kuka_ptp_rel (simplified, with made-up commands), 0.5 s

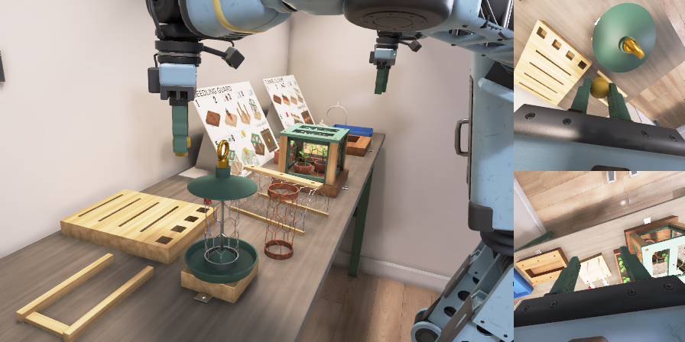R joints 130 66 -108 130 105 -90 61, 330 -290 1121, 0 -1 -100, -1 100 -1, 66. L joints 121 62 -114 79 100 -86 51, 490 486 1079, 0 1 -100, -58 81 0, 28. Torso joints 507. Base. Camera 121 929 1225, 44 -84 -32, -88 -47 4

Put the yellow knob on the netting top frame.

R: PTP_REL {A1 0.14, A2 0.02, A3 0.10, A4 0.04, A5 0.07, A6 -0.08, A7 0.04}
L: PTP_REL {A1 -1.90, A2 -12.81, A3 1.14, A4 1.41, A5 2.75, A6 2.63, A7 19.46}
L: GRIP(24.1)
